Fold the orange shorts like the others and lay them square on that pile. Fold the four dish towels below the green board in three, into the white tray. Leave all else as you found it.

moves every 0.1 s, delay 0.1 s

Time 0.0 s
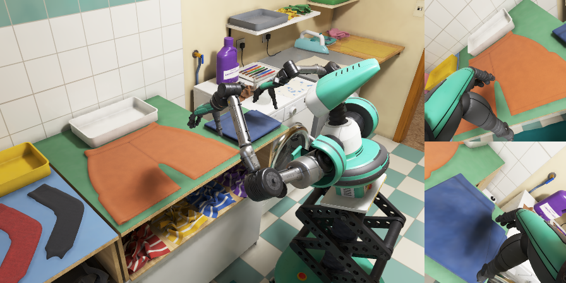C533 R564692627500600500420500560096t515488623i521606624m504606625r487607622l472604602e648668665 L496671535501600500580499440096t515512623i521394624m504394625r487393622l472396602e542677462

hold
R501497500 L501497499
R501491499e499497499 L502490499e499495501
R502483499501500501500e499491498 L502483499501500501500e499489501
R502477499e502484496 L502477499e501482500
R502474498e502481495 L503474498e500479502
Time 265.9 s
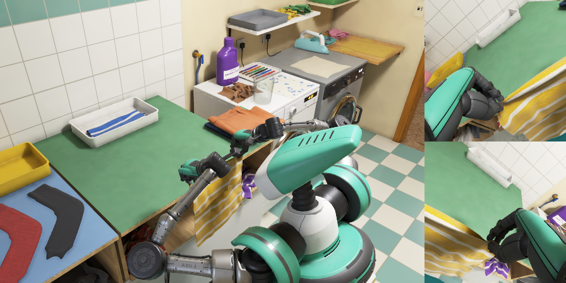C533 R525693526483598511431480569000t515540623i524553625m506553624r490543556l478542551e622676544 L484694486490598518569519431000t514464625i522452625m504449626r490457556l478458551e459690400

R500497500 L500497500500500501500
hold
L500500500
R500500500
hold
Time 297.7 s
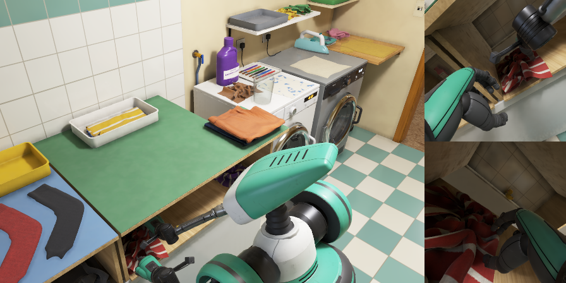C533 R430794514476592531443461573048t515515624i524578625m506579625r490540566l478539559e534724490 L444775450479594528566534433048t515484625i524422625m506421625r490459566l479461560e449715341

R501500500500501500500
hold
R500499500
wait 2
R499502504
R498504507
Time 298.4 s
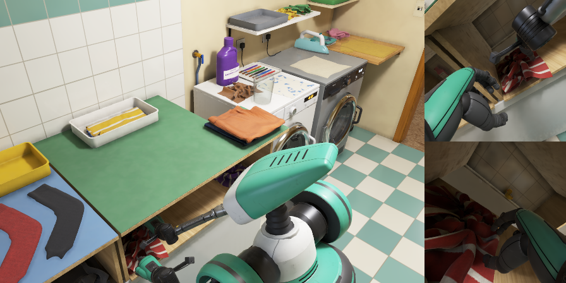C533 R430794515476592531444461573048t515515624i524578625m506579625r490540566l478539559e533724490 L444775450479594528566534433048t515484625i524422625m506421625r490459566l479461560e449715341

hold
R500501501
R500500500
hold
hold
R500501500
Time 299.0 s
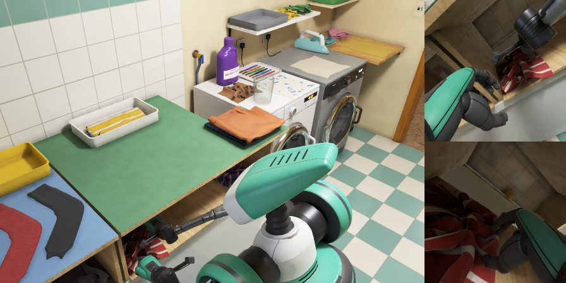C533 R429795516476592531444461573048t515515624i524578625m506579625r490540566l478539559e533725489 L444775450479594528566534433048t515484625i524422625m506421625r490459566l479461560e449715341

hold
R500502499
Rt500500501
R501502500
hold
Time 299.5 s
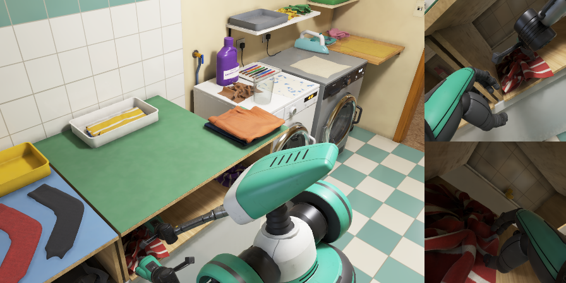C533 R429795515476592531444461573046t514517624i524578625m506579625r490540566l478539559e533725488 L444775450479594528566534433048t515484625i524422625m506421625r490459566l479461560e449715341

hold
Rt501498500
Rt501497500
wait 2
R504502499500499499500t501497500
R509503498498498499500t501496500
R512502496497498498500
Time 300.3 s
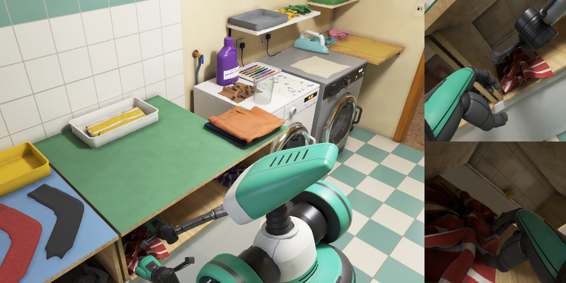C533 R431795515477593529442463573045t516518624i524578625m506579625r490540566l478539559e535725491 L444775450479594528566534433048t515484625i524422625m506421625r490459566l479461560e449715341

R514502496497498497500t500494501
R513502496496497497500
R512502497496497496500t499494501
R511503498496498496500
R511503498496498496500t498494500
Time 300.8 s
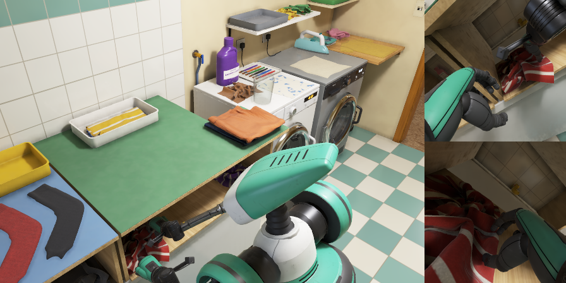C533 R438796512482596521437473573047t516516625i524578625m506579625r490540566l478539559e540724499 L444775450479594528566534433048t515484625i524422625m506421625r490459566l479461560e449715341

R510503499496498496500
R509502500496498496500t498494500
R508502499496498497500t498495500
R507502500497498497500
R505502500497499497500t498497500
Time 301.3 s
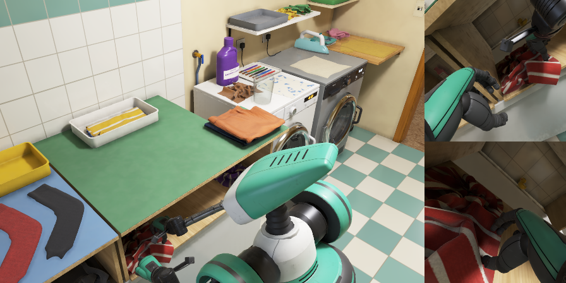C533 R442796512487598514433481572050t515513624i524578625m506579625r490540566l478539559e544723503 L444775450479594528566534433048t515484625i524422625m506421625r490459566l479461560e449715341

R503502501498499498500t499498500
Rt500504500i500498500m500497500
Rt501512499i499495500m500494499r500500498l501501498
Rt501519497i499491499m500491498r500500497
Rt501515498l501501497
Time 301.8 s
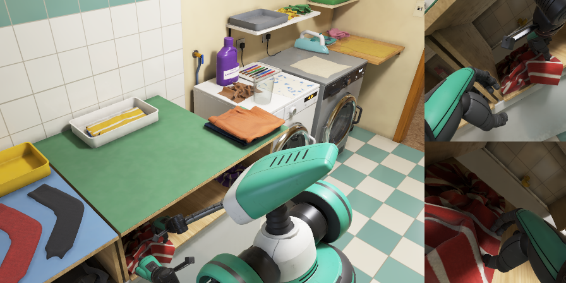C533 R443797512489599512432484572035t515522624i523573625m506573624r490541564l479539558e544723503 L444775450479594528566534433048t515484625i524422625m506421625r490459566l479461560e449715341

Rt500507499i500495499m500495499r500500497
Rt499488502i501508501m500507502r500500502l500500502
Rt499486502m500509502r500500502l500499503
hold
Rt500494500r500500502
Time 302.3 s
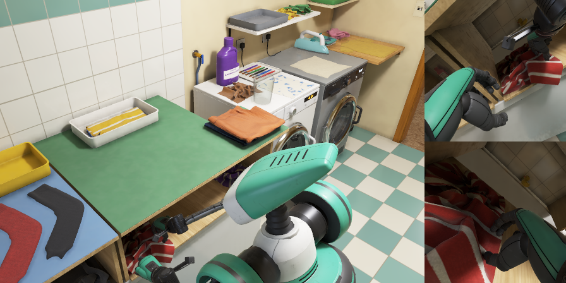C533 R443797512489599512432483572043t515519624i524577625m506577625r490540565l479539559e544722503 L444775450479594528566534433048t515484625i524422625m506421625r490459566l479461560e449715341

Rt500495500
R500501500499500499500
R500503500497500497500
R500504501495500496500t501496501
R500504501494500495500
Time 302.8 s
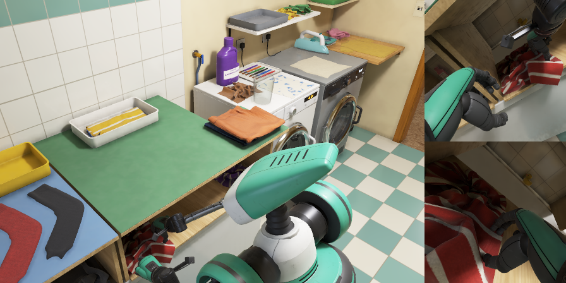C533 R443797512492599508432489572046t515517624i524578625m506578625r490540566l479539559e543722502 L444775450479594528566534433048t515484625i524422625m506421625r490459566l479461560e449715341

R500504501495500495500
R499504500495500495500
R500503500496500496500t500496500
R500502500498500498500t500496500
R500502500
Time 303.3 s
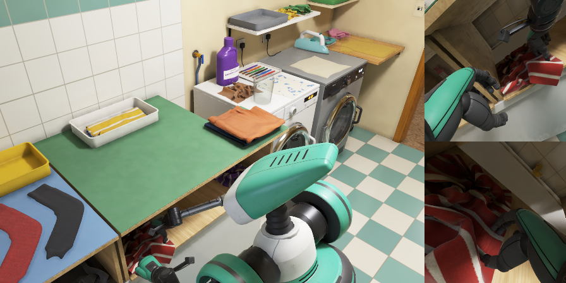C533 R443798512500600500431500573049t515514625i524578625m506578625r490540566l479539559e541722501 L444775450479594528566534433048t515484625i524422625m506421625r490459566l479461560e449715341

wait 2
Rt500499500
R501503500t500500499i500501500
hold
Rt500501500
Rt500502500m501501500
hold
Rt500502500i499502500
R500503500
Rm500501501
Rt500502501i500501500
Rt500505500i501496500m500496500
R501503500500500500500m500495500
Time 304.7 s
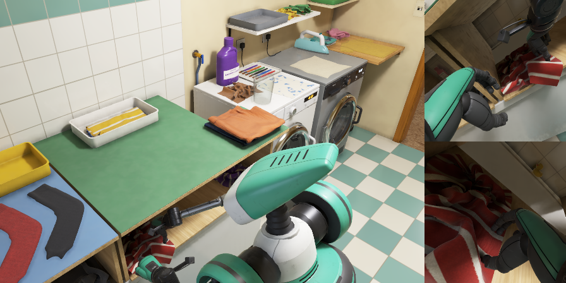C533 R442798512500600500431500573048t515515625i523578625m507578625r490540566l479539559e541722500 L444775450479594528566534433048t515484625i524422625m506421625r490459566l479461560e449715341

Rt500505500i500495500
Rt500505500i500495500m500495500
Ri500495500m500496500
Rt500505500i500495500m500496500
Rt500505500i500495500m500496500
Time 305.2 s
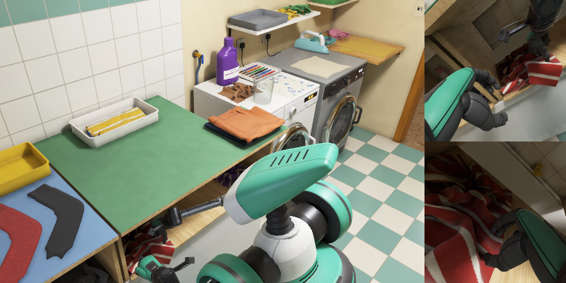C533 R443798512500600500431500573037t515519624i524571625m507571625r490540566l479539559e541722500 L444775450479594528566534433048t515484625i524422625m506421625r490459566l479461560e449715341

Rt500505500i500495500m500496500
Rt500506500i500495500m500496500
Ri500495500m500496500
Rt501506500i500495500m500496501
Rt501507500i500495500m500496501
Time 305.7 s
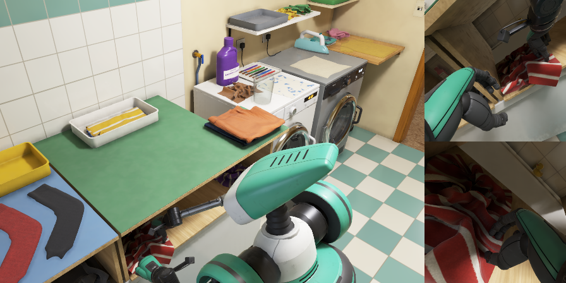C533 R443798512500600500431500573026t514523625i524564625m507565625r490540566l479539559e541722501 L444775450479594528566534433048t515484625i524422625m506421625r490459566l479461560e449715341

Ri500495500m500495500
Rt500507500i500494500m500494500
Rt500507500i500494500m500494500
Rt500507500i500494500m500495500
Rt500508500i500494500m500494500
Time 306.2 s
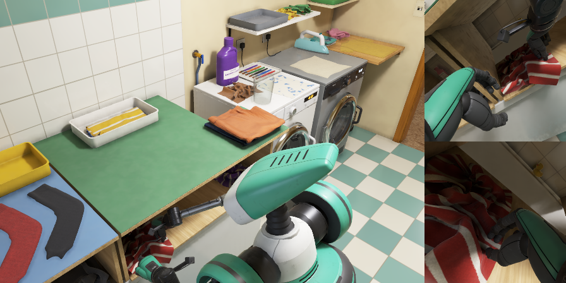C533 R443798512500600500431500573011t514530625i524556626m507557626r490540566l479539559e541722501 L444775450479594528566534433048t515484625i524422625m506421625r490459566l479461560e449715341

Rt501509499i500493500m500494500
Rt501503499i500493499m500494500
Ri499493499m500494500
Rt501507498i499498499m499498499
Rt501515496i498497498m499496497r500500498l500500499
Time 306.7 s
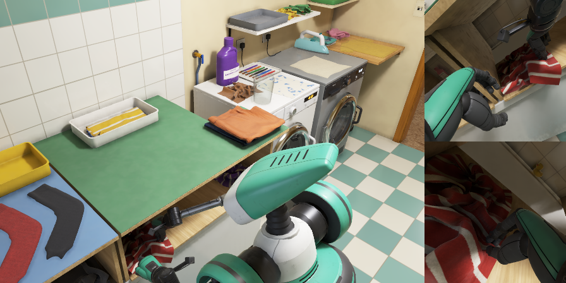C533 R442798512500600500431500573001t515532625i524548625m507550626r490540566l479539559e541722501 L444775450479594528566534433048t515484625i524422625m506421625r490459566l479461560e449715341

Rt502522493i498494497m499494495r500500497l500500497
Rt502523492i497492497m499492495l501500497
Rr500500497
Rr500500497l501501497
hold
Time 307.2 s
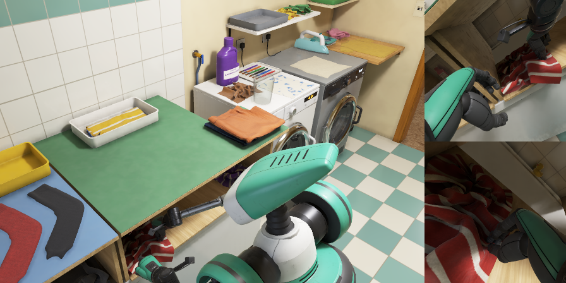C533 R443798512500600500431500573000t514538624i522549625m506550624r490540562l479539556e541722500 L444775450479594528566534433048t515484625i524422625m506421625r490459566l479461560e449715341

Ri498491496r500500497
Rt503521492r500500497l500500498
Rl500500498
Rr499501497
Rl500501498
hold
Rr500501499
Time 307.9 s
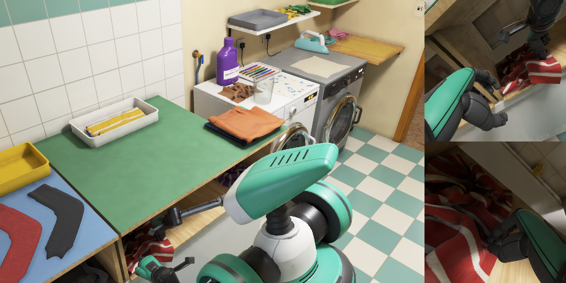C533 R443798512500600500431500573000t514538624i523549625m506550624r490541557l479541551e541722500 L444775450479594528566534433048t515484625i524422625m506421625r490459566l479461560e449715341

Rr500502499l500501499
hold
R505499504501500502500
R509495507502500504500
R514492512502499504500
R518492514501499503500
R520495517
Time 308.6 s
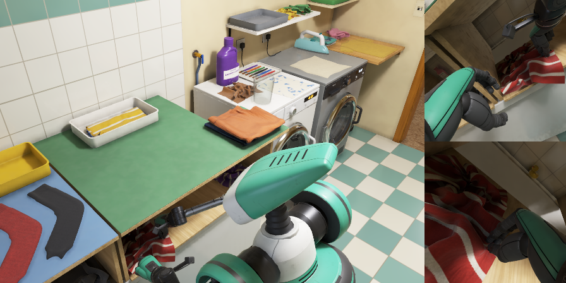C533 R447796516495600502431495572000t514538624i523549625m506550624r490543556l478542551e549721508 L444775450480594528566534433048t515484625i524422625m506421625r490459566l479461560e449715341

R521498518
R521499519e520494514
R521499519
R521498519
R521500519
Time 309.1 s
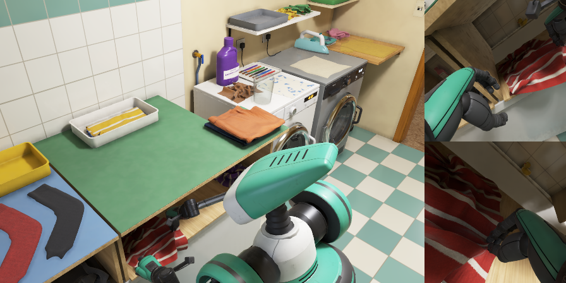C533 R458795526494600502431494572000t514538624i523549625m506550624r490543556l478542551e561719515 L444775450479594528566534433048t515484625i524422625m506421625r490459566l479461560e449715341

R521500519
R521500519
R519500518e516495507
R517501516e514494506
R514501514
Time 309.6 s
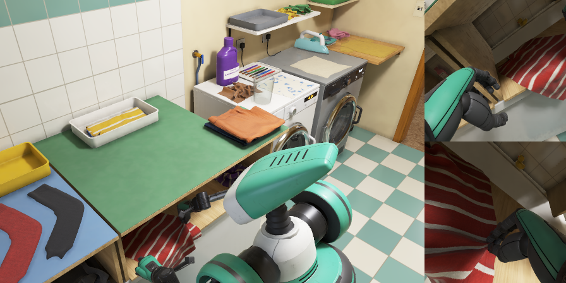C533 R469795536494600502431494572000t514538624i523549625m506550624r490543556l478542551e570717519 L444775450479594528566534433048t515484625i524422625m506421625r490459566l479461560e449714341

R511501510
R506500505
hold
hold
hold
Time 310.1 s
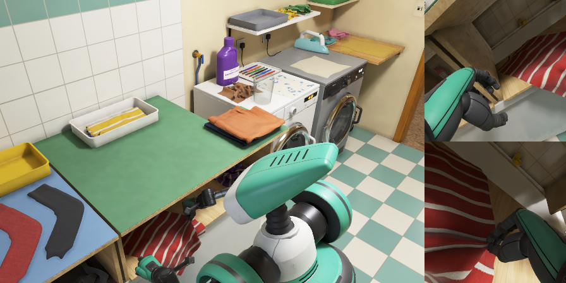C533 R473795539494600502431495572000t514538624i523549625m506550624r490543556l478542551e573717520 L444775450479594528566534433048t515484625i524422625m506421625r490459566l479461560e449715341

hold
R500500500
hold
R500501500
hold
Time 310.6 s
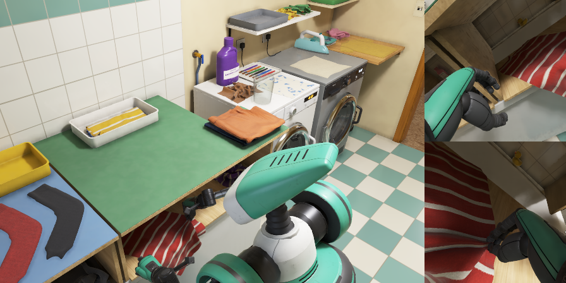C533 R473796540494600502431495572000t514538624i523549625m506550624r490543556l478542551e573717520 L444775450479594528566534433048t515484625i524422625m506421625r490459566l479461560e449715341

hold
R500499500
hold
hold
hold
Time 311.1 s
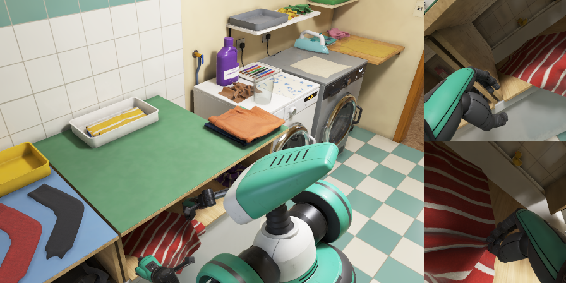C533 R473796540494600502431495572000t514538624i523549625m506550624r490543556l478542551e573717520 L444775450479594528566534433048t515484625i524422625m506421625r490459566l479461560e449715341

hold
hold
hold
hold
hold
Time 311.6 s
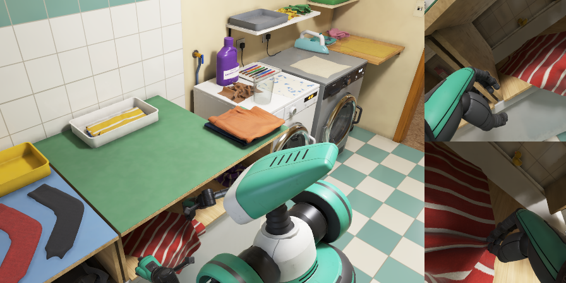C533 R473796540494600502431495572000t514538624i523549625m506550624r490543556l478542551e573717520 L444775450479594528566534433048t515484625i524422625m506421625r490459566l479461560e449715341

hold
hold
hold
L501500501
L504504506498498498500t500506500i500494500m500494500
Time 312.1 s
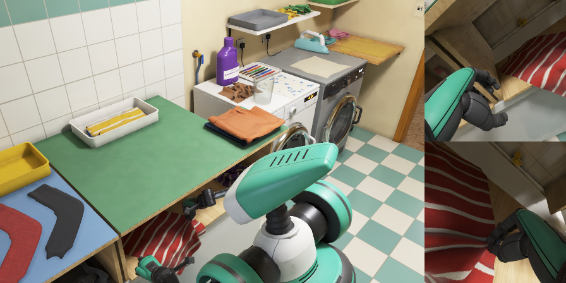C533 R473796540494600502431495572000t514538624i523549625m506550624r490543556l478542551e573717520 L444775450479594528566534433048t515484625i524422625m506421625r490459566l479461560e449715341

L507509512496496496500t500512500i500488500m500489500
L509512519495494494500t500514500i500486500m500487500
L511514523493493493500i500491500
L512515525492493492500e497520540
L511514527493494492500e498517541
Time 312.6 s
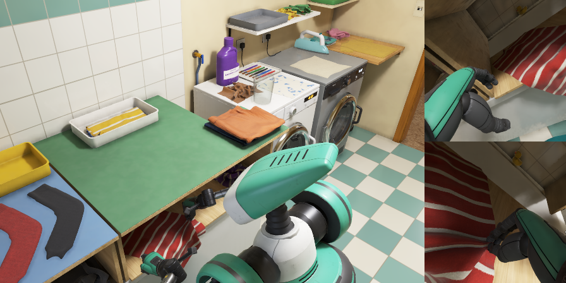C533 R473796540494600502431495572000t514538624i523549625m506550624r490543556l478542551e573717520 L449781459487598517575521438076t515498625i524408626m506408625r490459566l479461560e447725357

L509513529494494493500
L508512530494493493500
L507510530494493493500
L505511530495494493500
L502512527496494493500
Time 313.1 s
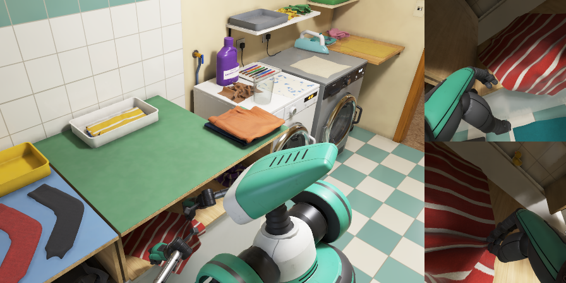C533 R473796540494600502431495572000t514538624i523549625m506550624r490543556l478542551e573717520 L454789474500600504584502446077t515499625i524408626m506408625r490459566l479461560e450733379

L501512522496495495500
L499511515
L499510510500499499500
L499506504
L500502501
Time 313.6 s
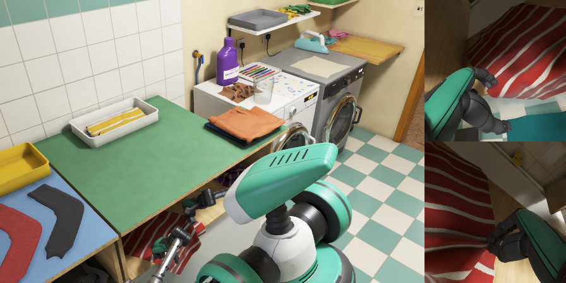C533 R473796540494600502431495572000t514538624i523549625m506550624r490543556l478542551e573717520 L454795483507600500587494452077t515499625i524408626m506408625r490459566l479461560e454736388

L500500500e498497500
hold
hold
hold
L500504500500501500500
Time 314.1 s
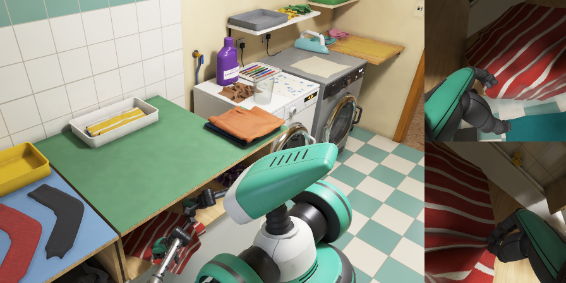C533 R473796540494600502431495572000t514538624i523549625m506550624r490543556l478542551e573717520 L454795484507600500587494452077t515499625i524408626m506408625r490459566l479461560e453735388

L500509500
L501507500
hold
hold
hold
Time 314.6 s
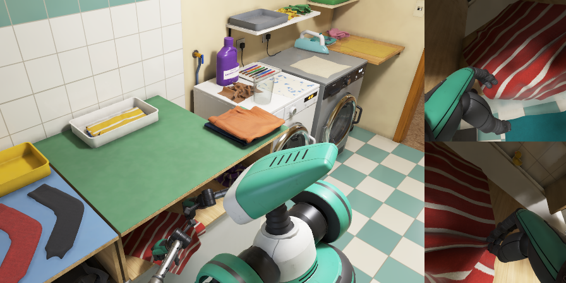C533 R473796540494600502431495572000t514538624i523549625m506550624r490543556l478542551e573717520 L454798484507600500587494451077t515499625i524408626m506408625r490459566l479461560e454736388

hold
L500501500
L500502500
L500502499
L500502499
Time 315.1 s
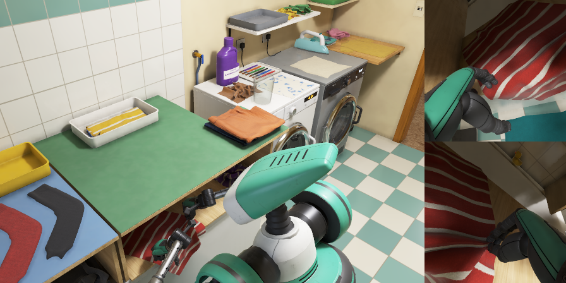C533 R473796540494600502431495572000t514538624i523549625m506550624r490543556l478542551e573717520 L454798484507600500587494451077t515499625i524408626m506408625r490459566l479461560e454736388

L500502500
L500502500
hold
Lm500499501
hold
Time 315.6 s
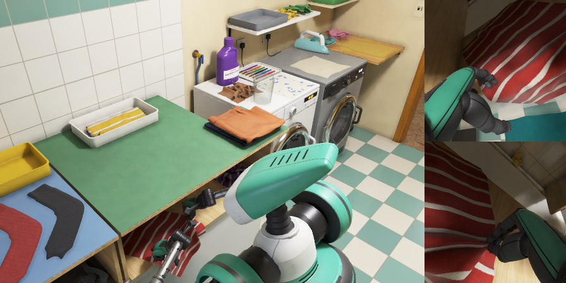C533 R473796540494600502431495572000t514538624i523549625m506550624r490543556l478542551e573717520 L454799484506600500587495451077t515499625i524408626m506408625r490459566l479461560e454736388

hold
Lm500498501
L498502501499501499500
L496502502499503499500
L493502503499504500500
L490502504500504500500
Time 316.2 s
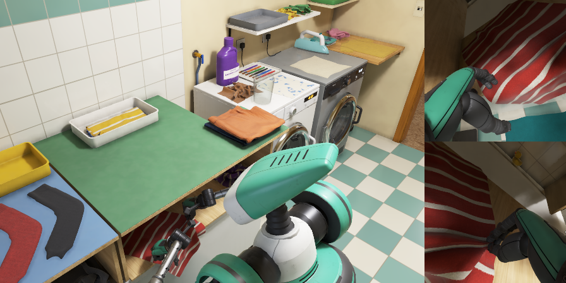C533 R473796539494600502431495572000t514538624i523549625m506550624r490543556l478542551e573717520 L453799484506600500585495448076t515499625i524408626m506409625r490459566l479461560e454736389

L489502505500505499500m500496501
L488502506500505499500
L488502506499505499500m500495500
L489502506499506499500
L489502507500506500500m500495500
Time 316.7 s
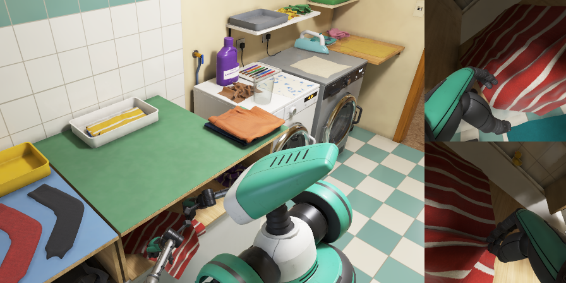C533 R473796540494600502431495572000t514538624i523549625m506550624r490543556l478542551e573717520 L447799487506600499580494441077t515499625i524408626m506408625r490459566l479461560e453734390

L489502507500505500500
L489502507500505499500
L489502507499505499500
L489502507499505500500
L489502507500505500500
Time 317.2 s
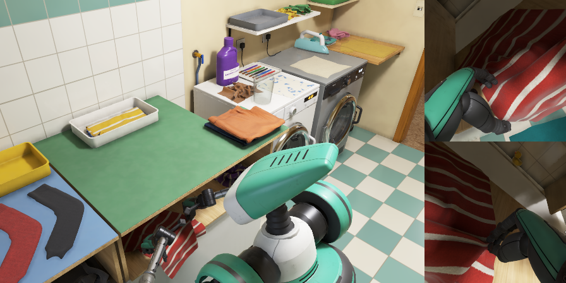C533 R473795540494600502431495572000t514538624i523549625m506550624r490543556l478542551e573717520 L441799492506600498573494432077t515499625i524408626m506407625r490459566l479461560e452732392

L489502508500505500500
L488502508500505500500m500497501
L489502508500505500500
L490502507500505500500
L492502506500504500500
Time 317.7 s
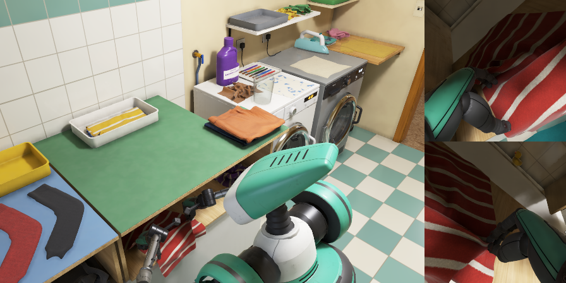C533 R473795540494600502431495572000t514538624i523549625m506550624r490543556l478542551e573717520 L436799496505600498567495426077t515499625i524408626m506407625r490459566l479461560e453731395

L494502504499503500500
L496502502
L498502501
L499502500500500500500
hold
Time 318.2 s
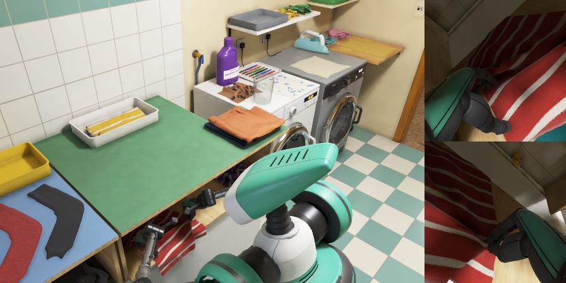C533 R473796540494600502431495572000t514538624i523549625m506550624r490543556l478542551e573717520 L433799498504600498565496424078t515499625i524408626m506406626r490459566l479461560e453731397

Lm500498500
hold
L500502500500499500500
L502503501500495501500m499499500
L503503501501492502500
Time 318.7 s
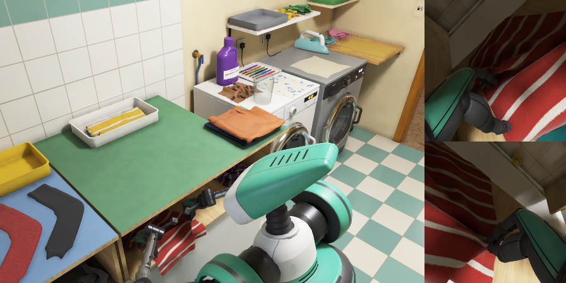C533 R473796540494600502431495572000t514538624i523549625m506550624r490543556l478542551e573717520 L433799498503600499566497425078t515499625i524408626m507406625r490459566l479461560e453731397

L504503502501491502500
L503503502501492502500
L502502501500495501500m500500501
hold
hold
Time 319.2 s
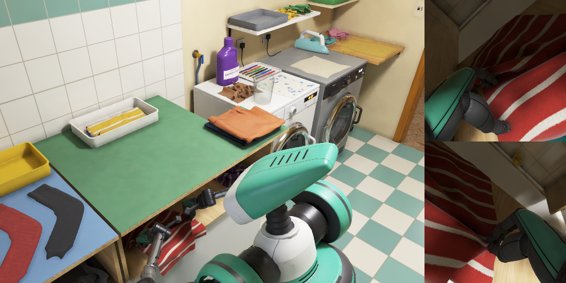C533 R473795540494600502431495572000t514538624i523549625m506550624r490543556l478542551e573717520 L435799499500600500575501434078t514499624i524408626m506406625r490459566l479461560e455733399

L500502499t501499500
L500502499501500500500t501493501i500503500m500503500r500500499l500500499
L500501498502500502500t501487501i500506501m500506500r500500497l500500497
L501500498503500503500t501484500i500507500m500508499
L500501497503499504500t501488500m500505499r500500497
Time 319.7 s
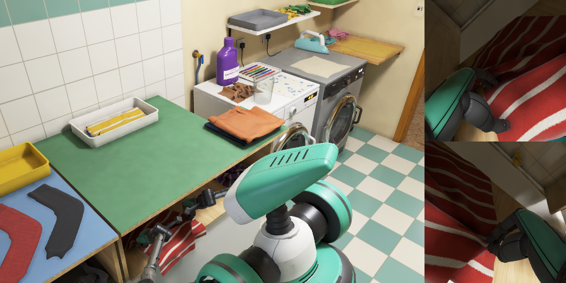C533 R473795540494600502431495572000t514538624i523549625m506550624r490543556l478542551e573717520 L435799498497600503575504434066t515493625i524413626m506411625r490460563l479461557e455733397

L500501498503500504500t501494500r500500497l501499498
Lt500496499i500503499m500504500l501499498
Lt500498500i500503500r500500497l500499498
Lr500499498l500500498
Li500502500m500502500r500499500l500500499
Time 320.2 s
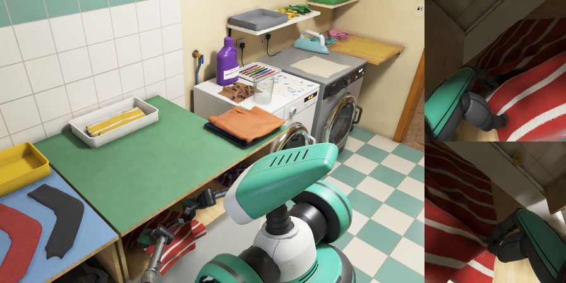C533 R473796540494600502431495572000t514538624i523549625m506550624r490543556l478542551e573717520 L435799498494600506574508434055t515487625i524418625m506417625r490459560l479460554e455734395

Lt500496500i500503500m500503500r500500502l500501501
Lt501490499i500506500m500506500r500500501l500500501
Lt501482497i499509499m500509499r500499499l500499500
L500502499501499501500t501480496i499511499m500510498r500499497l500499498
L500502499i500509499m500508499
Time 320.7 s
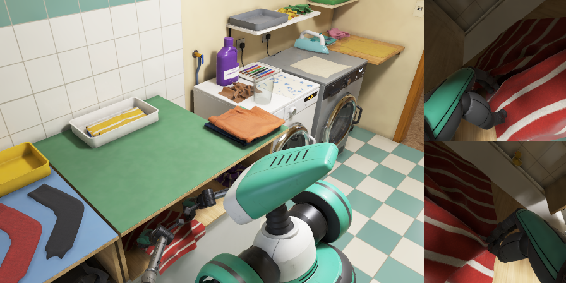C533 R473796540494600502431495572000t514538624i523549625m506550624r490543556l478542551e573717520 L435799498494600506575509434030t516472622i523427625m506426624r490458559l478459554e455734395

Lt500496500r500499497l500499498
L500500500500500501500t500502502l500499498
L500501500t499504502m500501501
L501502499501500501500t499504502r499500500l501500500
L501503499i500500501r500501502l501501502
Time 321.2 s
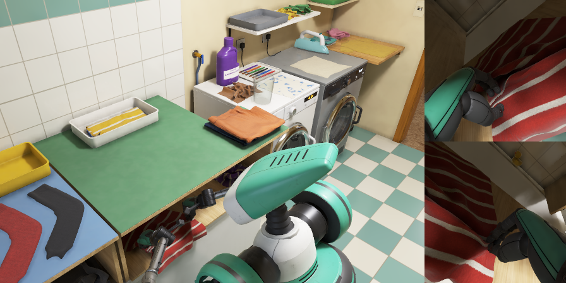C533 R473795540494600502431495572000t514538624i523549625m506550624r490543556l478542551e573717520 L435799498492599507575511434021t516467622i523432624m506430624r490457557l478458551e455735395

Lt500505502r500501503l501501503
Li500501500m501501500r500501504l500501503
Ll500501503
Li500501500r500501503
Ll501501502
Lt500506501r500500502
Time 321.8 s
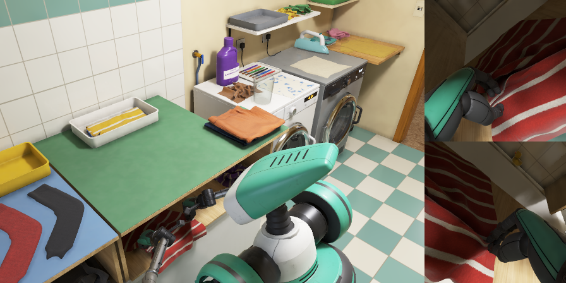C533 R473796539494600502431495572000t514538624i523549625m506550624r490543556l478542551e573717520 L435799498492599507575511434020t515467623i523433625m507432625r490459562l479460557e455735395

L500504499499500499500
L500504500497500497500r500500501l500500501
L499504500495500495500
L499503500495501495500r500500501l500500501
L500503500496501496500
